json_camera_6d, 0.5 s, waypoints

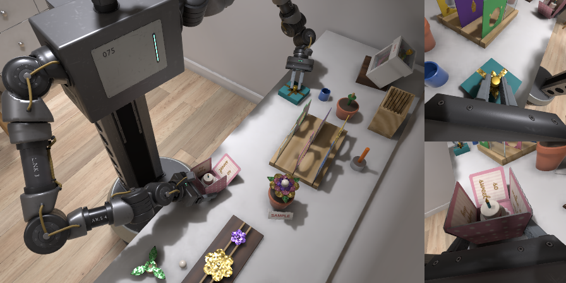R -25 152 1127, 67 -4 74, 58 65 -49, 91. L 361 -238 1388, -17 98 6, -98 -17 13, 20. Camera 1806, 0 -60 -80
{"right": {"position": [-0.025, 0.152, 1.127], "rotation": [0.461, -0.762, -0.454, 0.582, 0.646, -0.494], "gripper": 0.091}, "left": {"position": [0.361, -0.238, 1.388], "rotation": [-0.136, 0.036, -0.990, -0.976, -0.174, 0.128], "gripper": 0.020}}

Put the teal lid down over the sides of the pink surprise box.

{"right": {"position": [-0.025, 0.152, 1.127], "rotation": [0.461, -0.762, -0.454, 0.582, 0.646, -0.494], "gripper": 0.089}, "left": {"position": [0.351, -0.251, 1.349], "rotation": [-0.126, 0.024, -0.992, -0.977, -0.179, 0.120], "gripper": 0.018}}
